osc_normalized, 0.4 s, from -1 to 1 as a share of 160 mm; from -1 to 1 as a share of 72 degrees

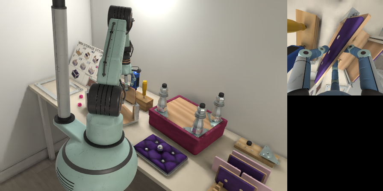R 420 307 179, -6 -16 -99, -96 27 1, 40, tips 0 -28 147, 24 14 146, -24 14 146. Base. Camera -518 -605 903, 66 55 -51, 66 -75 6

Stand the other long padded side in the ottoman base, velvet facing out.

[0.006, 0.004, 0.030, -0.011, -0.002, 0.000, 0.44, 0.000, 0.000, 0.000, 0.000, 0.000, 0.000, 0.000, 0.000, 0.000, 0.000, 0.000, 0.000]
